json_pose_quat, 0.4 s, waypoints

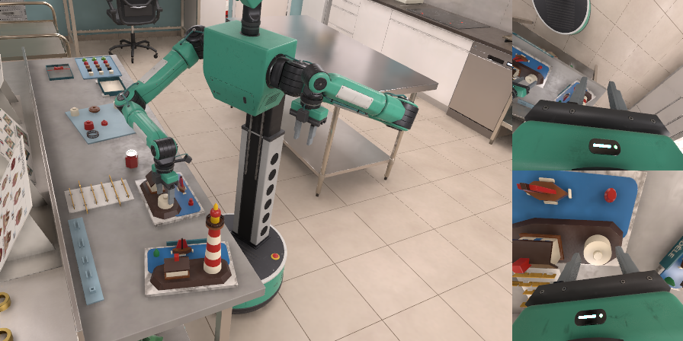R 544 46 75, 1 1 -100, 18 98 2, 68. L 306 451 410, 0 -2 -100, 1 100 -2, 40. Base. Camera 1384 1017 1085, -68 -47 -56, -62 78 10
{"right": {"position": [0.544, 0.046, 0.075], "rotation": [0.007, 0.089, 0.996, 0.007], "gripper": 0.068}, "left": {"position": [0.306, 0.451, 0.410], "rotation": [0.002, -0.005, -1.000, 0.010], "gripper": 0.040}, "base": [0.000, 0.000, 0.000]}

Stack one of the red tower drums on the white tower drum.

{"right": {"position": [0.537, -0.001, 0.140], "rotation": [0.003, 0.089, 0.996, 0.006]}, "left": {"position": [0.306, 0.451, 0.411], "rotation": [0.005, -0.005, -1.000, 0.008]}}
